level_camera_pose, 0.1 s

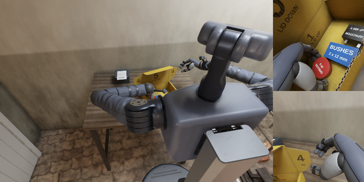R 309 688 947, -73 67 8, -6 -18 98, 27, tips 15 26 124, 24 68 125, 7 68 126, -10 40 66, -22 39 59. L 80 856 815, 1 100 1, -16 1 -99, 58, tips 14 -11 123, 23 -86 125, 6 -83 125, -10 -40 64, -22 -39 58. Base. Camera 873, -3 69 73, 100 4 0
R577672487427567508494482598027t500500500i500500500m500500500r500500500l500500500 L520714454501600501484501401058t500500500i500500500m500500500r500500500l500500500 B500500500

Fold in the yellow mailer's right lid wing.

R577674493419558508502488599027t500499500 L519717453500600500484500401063t501503501m500497501
